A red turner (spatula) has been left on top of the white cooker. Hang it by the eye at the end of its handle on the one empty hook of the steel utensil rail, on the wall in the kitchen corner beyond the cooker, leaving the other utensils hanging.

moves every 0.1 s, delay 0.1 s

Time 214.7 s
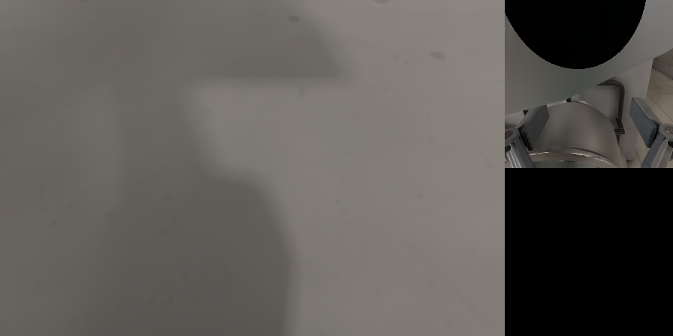C560 R454711287500600500402500522096e480638216

hold
R500494500
R500485500500500500490
R500473500
R500462500500500500484
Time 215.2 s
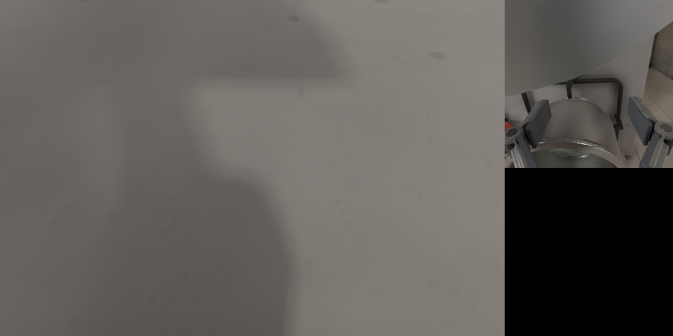C560 R454706287500600500402500522087e480639216

R506456501499498499500
R517455501497494498483
R532465501494488497500
R546482501491483495485
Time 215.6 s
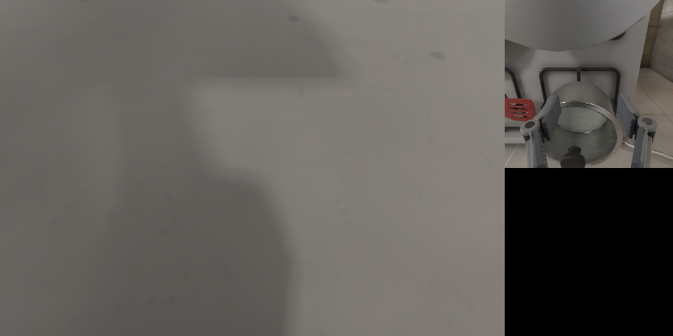C560 R458688287501600499401501516066e481639215

R554495502490480493500
R556499502490478493500
R557501500490478493500
R558502500490478493500
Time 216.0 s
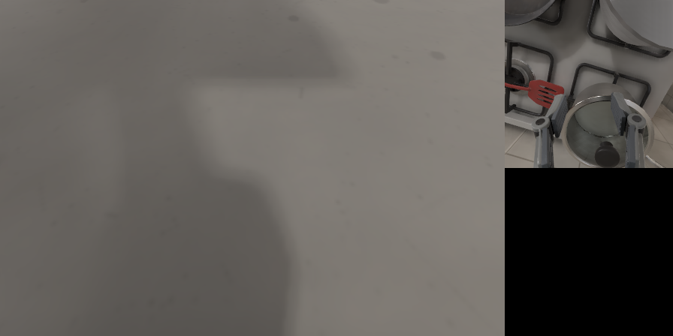C560 R481686287511599487401509486056e485638219

R557505499490478493500
R556507497490478493500
R557510494490478492500
R555511494491479492500
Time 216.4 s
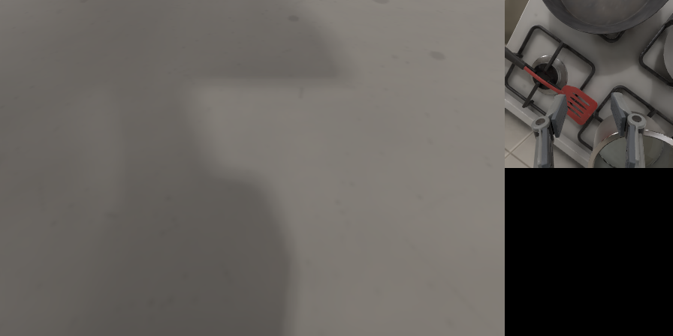C560 R504688286525595479412513455056e490637222

R554513493491479493500
R554515492491478493500
R554517491491478493500
R553517490491479493500
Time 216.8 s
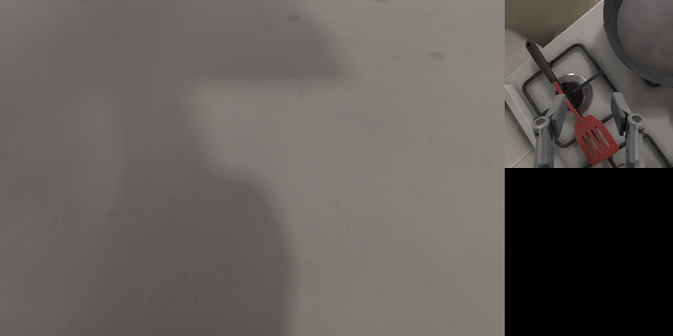C560 R527694283540589477431512428056e495637221

R553518490491479493500
R552519489491479493500
R550519489492479494500
R547518490493480494500
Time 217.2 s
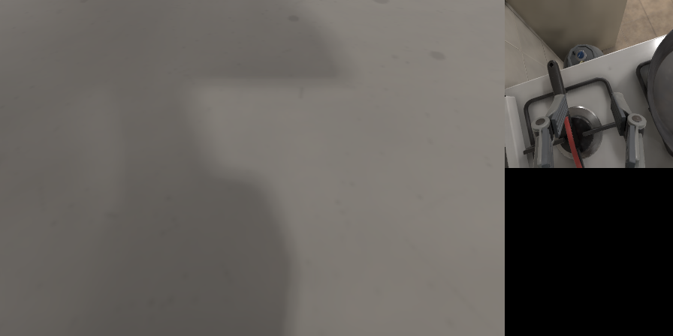C560 R549702279554582479456506410056e499638219

R538515492494484495500
R528512493495488496500
R518508496497492497500
hold
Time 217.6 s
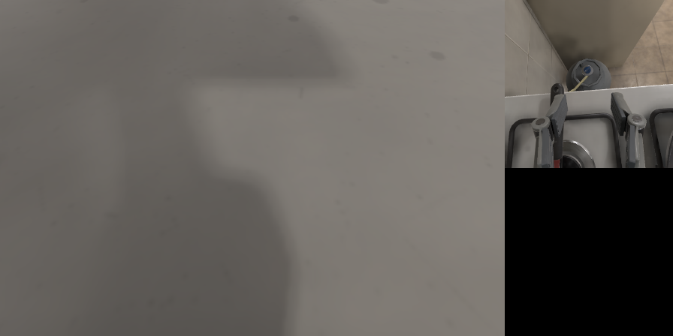C560 R564707276562577484475500403056e503638217

hold
R500500500
B505500500
B518500500
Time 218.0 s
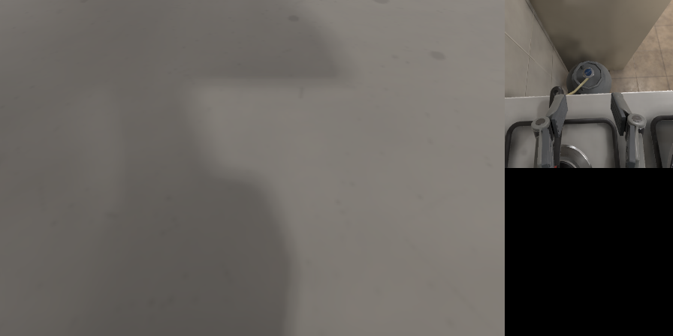C560 R564708276563577485477500403056e503638217

B531499500
B536499499
B528499499
hold
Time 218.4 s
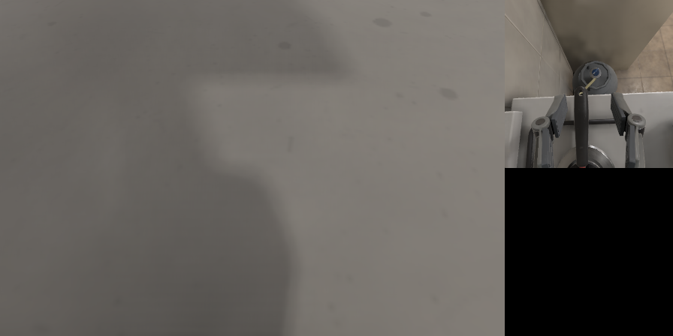C559 R569710278563576485477500403056e507641217

hold
hold
hold
hold
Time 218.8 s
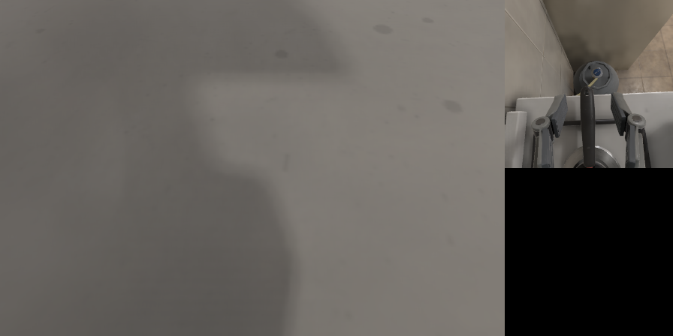C559 R563704275563577485477500403056e501635216

hold
R501510501
R502520502500499500500
R502528502
R502531502
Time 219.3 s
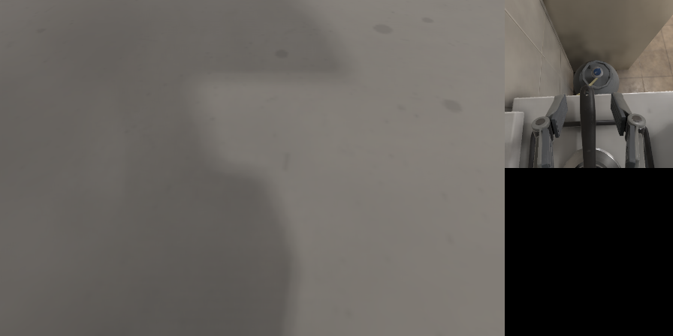C559 R563708275563576485478500403056e502634218

R501527501
R500519501
R499511500
hold
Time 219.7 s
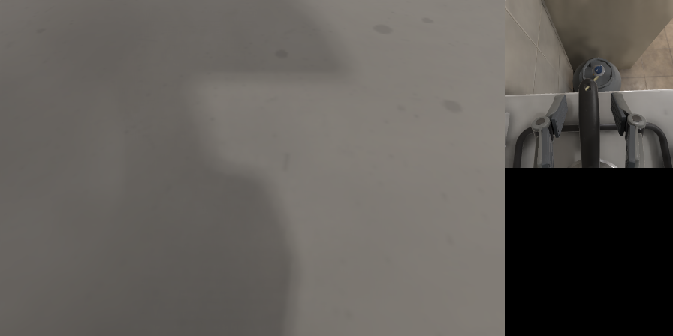C559 R564720276563576486478500402056e506629227

R500501500
R500500500500499501460
R500500500500499501460
R500501499500500500460
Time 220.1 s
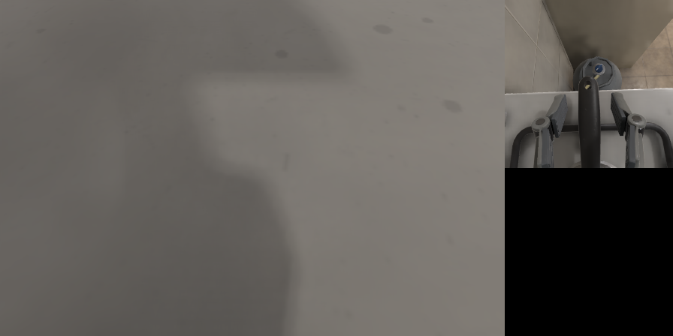C559 R564720276563577486479500402054e506628228

R501500500500500500460
R500500501500500500468
R500500500
hold
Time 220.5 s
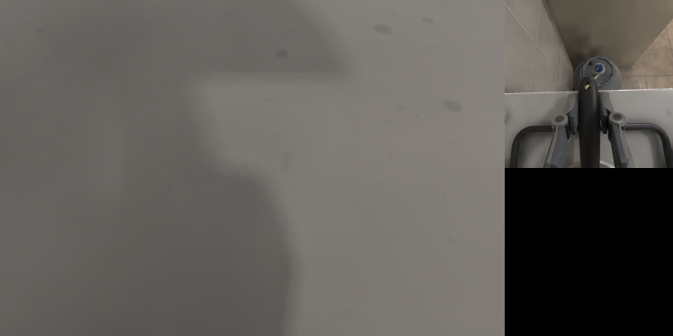C559 R564720276563577486479500402024e506628228

hold
hold
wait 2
R500493500
R500484500
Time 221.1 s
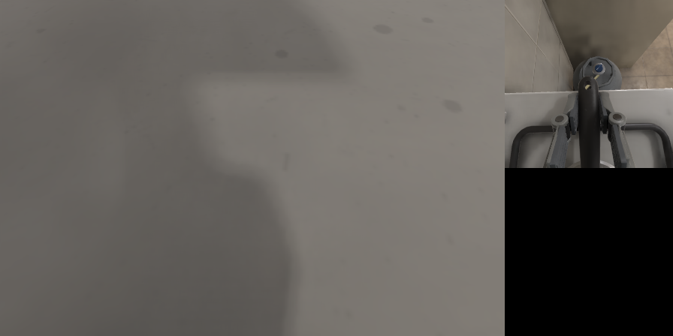C559 R564720276563577486479500402024e506628228

R500473500
R500463500
R500453500
R500449499
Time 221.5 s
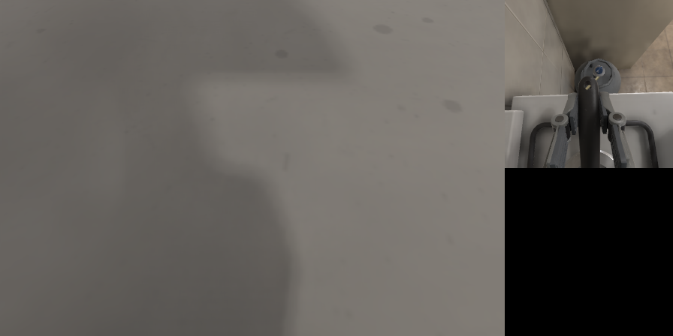C559 R563707276562577487479500402024e503633218

R497445501500500499500
R493446502500499498500
R487446503500497497500
R482449505501495497500
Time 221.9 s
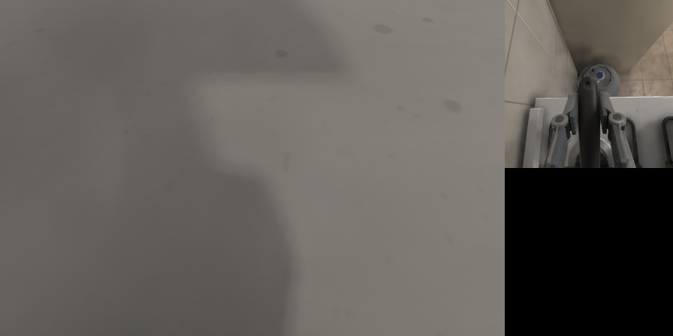C559 R561685276564576489481502402024e499637211

R476452506501493496500
R471456508502492496500
R465460510503490495500
R461463511503488494500
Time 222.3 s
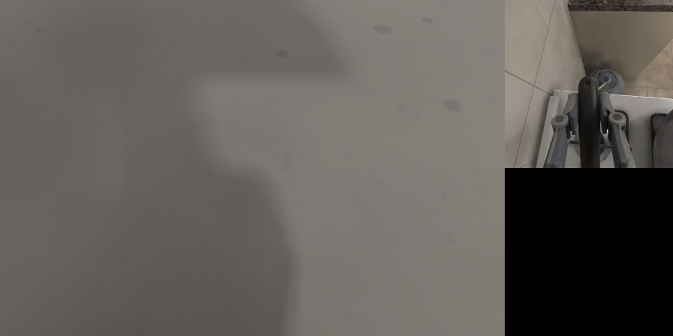C559 R550665279568573499493506400024e495638207

R457468511503487493500
R455470513504486493500
R454471513504485493500
R454471513504484493500
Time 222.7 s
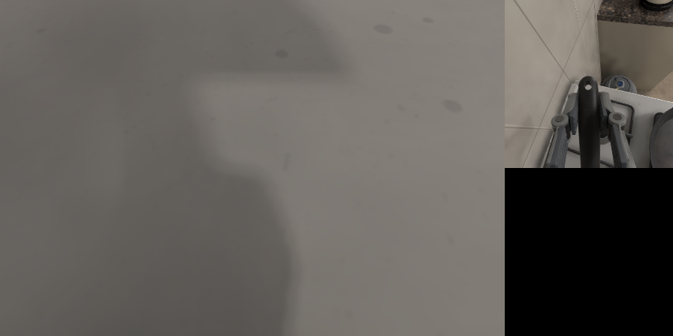C559 R532651284574565517513511401024e490639203

R453472513505484493500
R452472513505484493500
R453472513505484493500
R453472514505484493500
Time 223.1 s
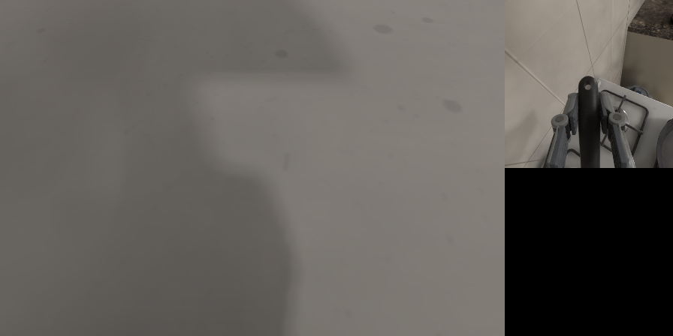C559 R512639289574556538537514408024e487640200

R454472514505484493500
R453471513505483493500
R453471513504483493500
R453472513505484493500
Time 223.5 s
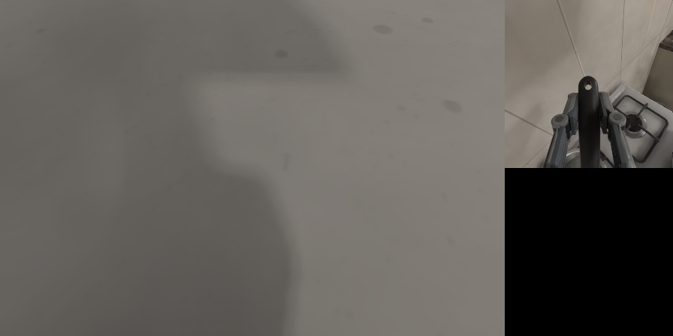C559 R493627294568545558559515420024e483639200

R453472513505484493500
R452471513505483492500
R451470513505483492500
R452472513505484493500
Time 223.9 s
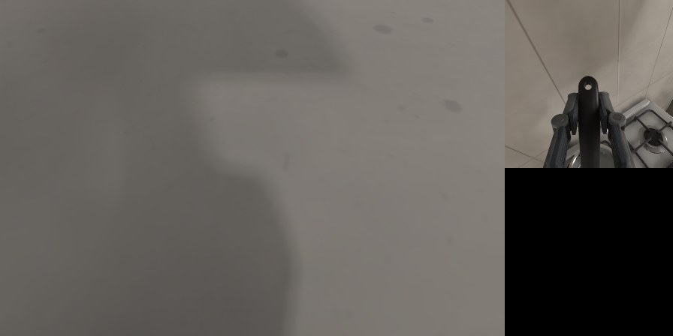C559 R473615299557534575577512437024e477638203

R452472513505484494500
R451471513505484494500
R451471512505484493500
R453472512504485493500
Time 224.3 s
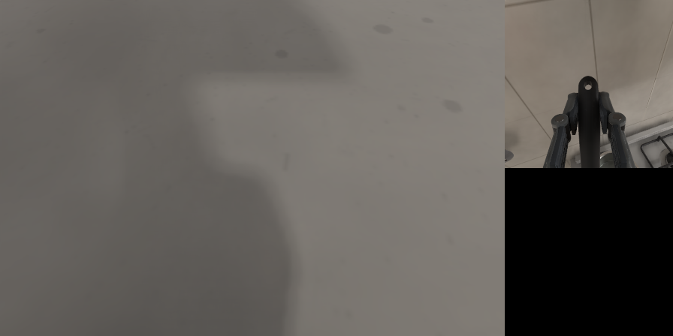C559 R453603304542523588589508456024e470636207

R454473511504486494500
R459476510504487495500
R467480508503489496500
R476486506502492497500
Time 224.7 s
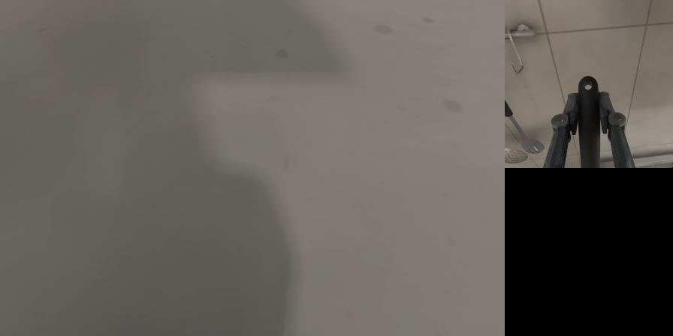C559 R435593308526515595596502473024e463633211

R487492504
hold
R499500500
hold
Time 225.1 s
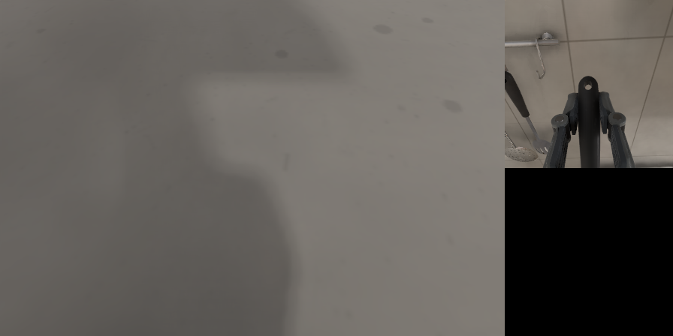C559 R430590310522514597598500478024e460631213

hold
hold
R492497505497500500500
R483494512495500501500
R472490519492500502500
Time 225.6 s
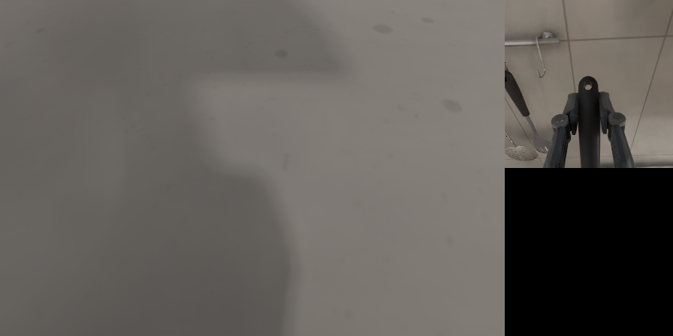C559 R429590310522515597598500478024e459630214

R466489523489499502500
R465489524486499503500
R470491522484499504500
R482495516484499504500
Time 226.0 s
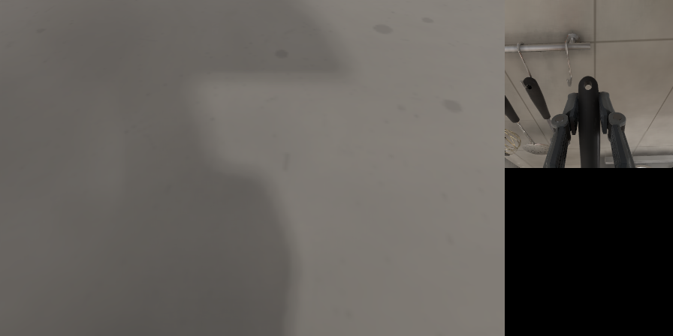C559 R416586319521529593598500478024e447618225

R493499511485499503500
R499502507489500502500
R500501504492500502500
hold
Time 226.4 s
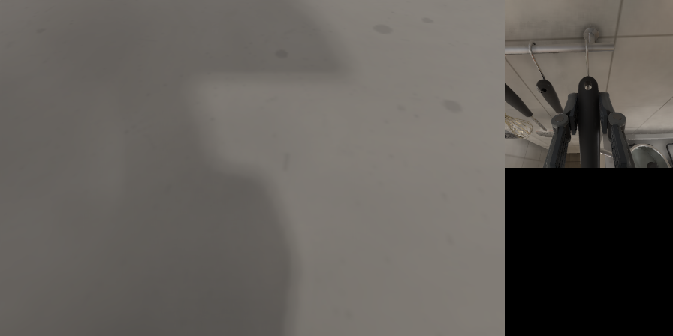C559 R412585325519548586598499478024e441608234

hold
hold
hold
R501500502
R501501504499500500500
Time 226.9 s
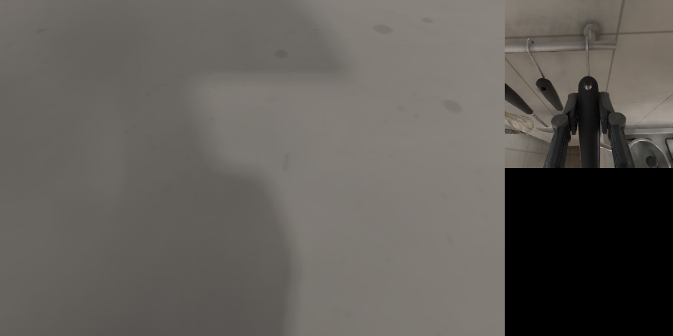C559 R411585325519551584598500479024e441606235

R501501505499500501500
R501502504
R501503503
R500504501
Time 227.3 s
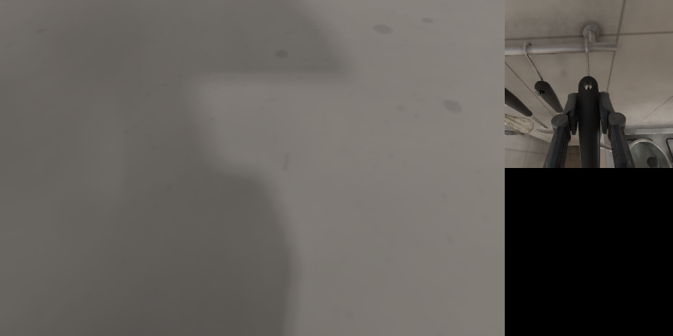C559 R412586327518552584598500479024e441606236

R500505501
R500506501
R500506501
R500505501
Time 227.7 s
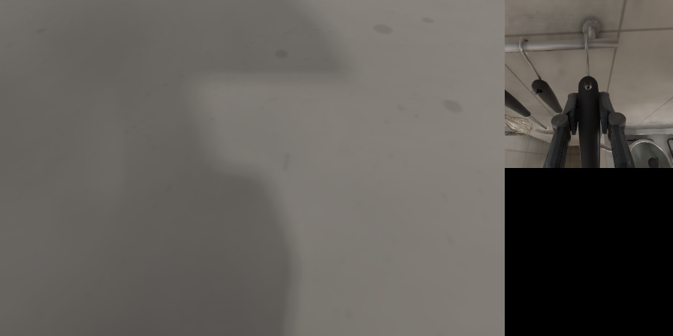C559 R412588327518552584598500479024e442607236

R500505501
R500505501502500499500
R500505501506500499500
R500505501508500498500
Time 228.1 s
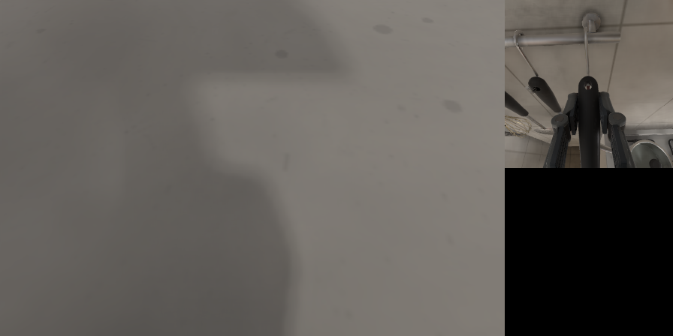C559 R412590328519551584598500479024e442608235

R501505501510500497500
R501505502513500497500
R501505502514500497500
R501504503515500497500
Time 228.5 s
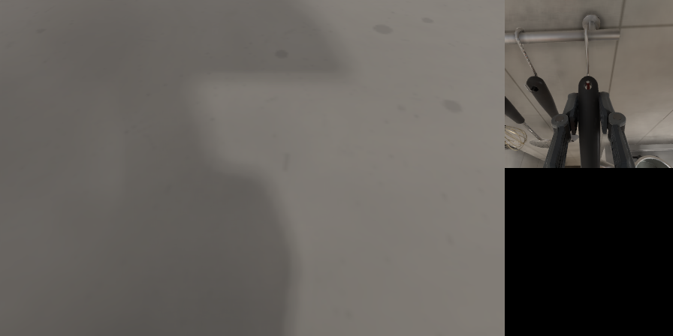C559 R412592328520537591598500478024e445614230

R500503503515500497500
R501504503515500497500
R501504503514500497500
R501503503514500496500
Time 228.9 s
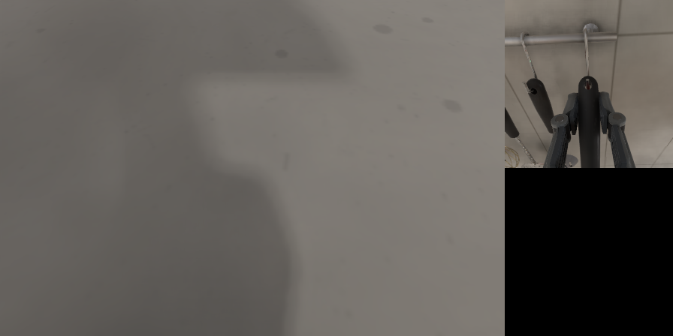C559 R413594330522516596598500478024e448619226

R500503503515500496500
R501503504515500497500
R501503504515500497500
R501502505515500496500
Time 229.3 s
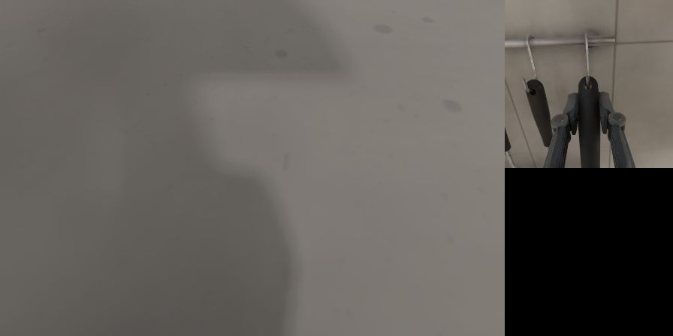C559 R413595331522494597597500478024e451623223

R501502505514499496500
R501502505514499497500
R501502505514500497500
R501501505514500497500
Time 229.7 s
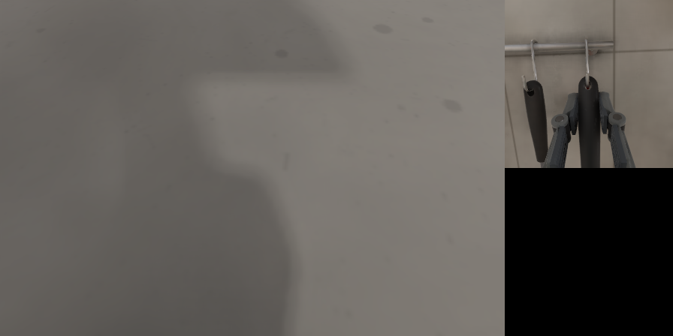C559 R413596333521471593598500478024e453623223

R501501504513500497500
R501501504513500497500
R501502505513500497500
R501501505512500497500
